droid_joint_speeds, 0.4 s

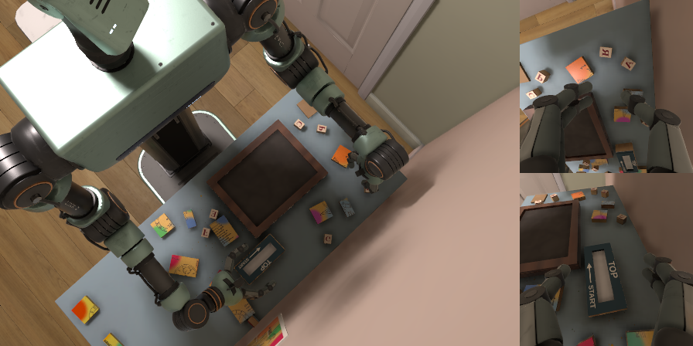R joints 5 1 73 56 -79 -7, 449 -57 84, 8 81 -59, 100 -10 0, 105, tips 0 -62 146, 12 60 147, -12 60 147. L joints 6 15 94 15 -103 165, 440 324 122, -6 0 -100, 96 -27 -5, 40, tips 0 29 146, 12 -28 147, -12 -28 146. Torso joints 885. Base. Camera 421 -20 1361, -13 11 -99, 65 76 0

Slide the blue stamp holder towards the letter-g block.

[0.18, 0.03, -0.27, -0.01, -0.22, -0.27, 0.16, 0.000, 0.000, 0.000, 0.000, 0.000, 0.000, 0.000, 0.000, 0.000, 0.00, 0.00, 0.00, 0.00, 0.00, 0.00, 0.68, 0.000, 0.000, 0.000, 0.000, 0.000, 0.000, 0.000, 0.000, 0.000, 0.000, 0.000, 0.000, 0.000]
